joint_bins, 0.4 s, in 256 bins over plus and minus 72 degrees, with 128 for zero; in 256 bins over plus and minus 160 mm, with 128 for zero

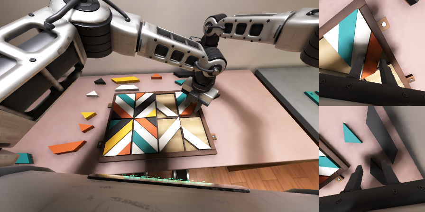R joints 97 20 -113 58 -74 77 -39, 576 -162 61, 0 0 -100, 96 -28 0, 45. L joints 97 -9 -110 79 -79 71 48, 383 -116 37, 0 0 -100, -60 -80 0, 37. Torso joints 352. Base. Head 4 55. Camera 112 5 414, 57 4 -82, 7 -100 0

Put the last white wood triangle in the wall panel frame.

130 134 128 133 127 128 127 103 134 134 131 135 131 131 133 94 128 128 128 128 128 128
